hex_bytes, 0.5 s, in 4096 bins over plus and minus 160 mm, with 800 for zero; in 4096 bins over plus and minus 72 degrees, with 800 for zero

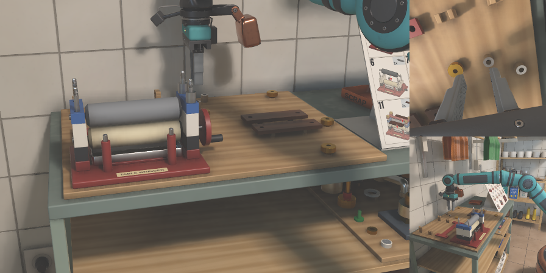R -21 296 1176, 0 100 0, -18 0 98, 32. Camera 1149, 0 35 94, 100 1 0

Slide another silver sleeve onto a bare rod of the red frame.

7FA81D8C4800800800B47
